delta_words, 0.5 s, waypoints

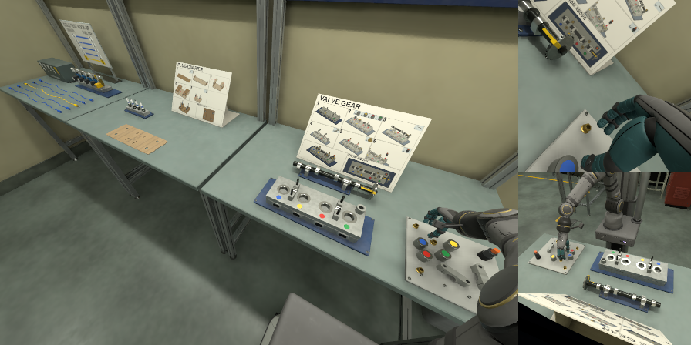R 530 533 288, -1 100 0, 45 0 89, 38, tips 13 14 105, 20 65 105, 5 65 105. Base. Camera 596, 0 71 71, 100 0 0

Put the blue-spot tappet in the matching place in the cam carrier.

R left 15 up 1 near 24 cw 32 tipright 1 close 1t500500500i500500500m500499500
